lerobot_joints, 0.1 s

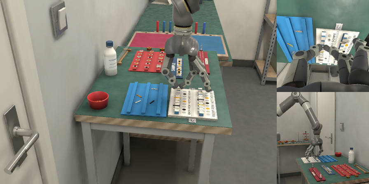R joints 10 44 -36 113 33 47 102, 444 -295 60, 1 7 -100, -98 18 0, 1, tips 0 -13 176, 30 101 173, 0 11 178, -30 101 173. Torso joints 807. Base. Camera 636 616 536, -4 -87 -49, -100 5 -1
{"j1.pos": 10.0, "j2.pos": 43.7, "j3.pos": -35.7, "j4.pos": 113.4, "j5.pos": 33.0, "j6.pos": 46.7, "j7.pos": 102.3, "grip.pos": 0, "thumb_x.pos": 0.0, "thumb_y.pos": -13.1, "thumb_z.pos": 175.9, "index_x.pos": 30.3, "index_y.pos": 100.8, "index_z.pos": 173.2, "middle_x.pos": 0.0, "middle_y.pos": 10.9, "middle_z.pos": 178.1, "ring_x.pos": -30.3, "ring_y.pos": 100.6, "ring_z.pos": 173.4, "t1.pos": 807.2, "forward.pos": 0.0, "left.pos": 0.0, "turn_left.pos": 0.0}

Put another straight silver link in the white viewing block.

{"j1.pos": 9.9, "j2.pos": 44.0, "j3.pos": -35.9, "j4.pos": 113.8, "j5.pos": 34.0, "j6.pos": 46.2, "j7.pos": 103.3, "grip.pos": 0, "thumb_x.pos": 0.0, "thumb_y.pos": -8.0, "thumb_z.pos": 174.0, "index_x.pos": 30.3, "index_y.pos": 100.9, "index_z.pos": 173.1, "middle_x.pos": 0.0, "middle_y.pos": 4.3, "middle_z.pos": 175.2, "ring_x.pos": -30.3, "ring_y.pos": 100.7, "ring_z.pos": 173.3, "t1.pos": 807.2, "forward.pos": -0.1, "left.pos": 0.0, "turn_left.pos": 0.0}
